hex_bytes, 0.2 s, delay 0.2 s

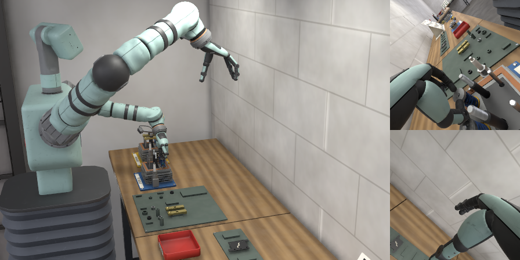R 61 292 1413, 0 100 0, 97 0 24, 81, tips 13 -10 103, 18 89 104, 3 90 105. L -159 769 2004, 5 99 -12, -42 13 90, 10, tips 14 -23 91, 15 -53 92, 5 -37 53. Base. Camera 1756, -1 30 95, 100 3 0

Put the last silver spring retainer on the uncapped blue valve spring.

800800800800800800000800800800800800800800800800800800800800800800FFF800800800800800800800800800800800800
